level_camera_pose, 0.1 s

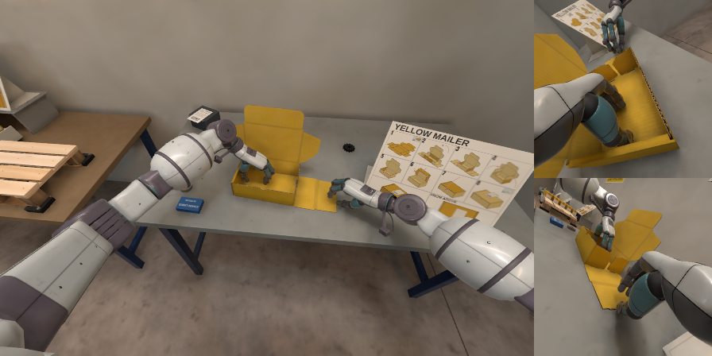R 264 665 475, -34 87 36, -59 -49 64, 21, tips 17 35 154, 30 77 155, 6 77 154. L -45 674 578, 0 100 0, -100 0 6, 57, tips 21 -19 153, 30 -96 155, 6 -96 155. Base. Head 3 49. Camera 1497, 0 75 66, 100 0 0
R566666369466587536441451564021t500500500i500500500m500500500 L489669394500600500400500506057t500500500i500500500m500500500 B500500500 E500500

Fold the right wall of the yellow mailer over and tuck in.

R564667370465586536441450564008t509506500 L488673394497600500400497506057t500497500i500494501m499500501
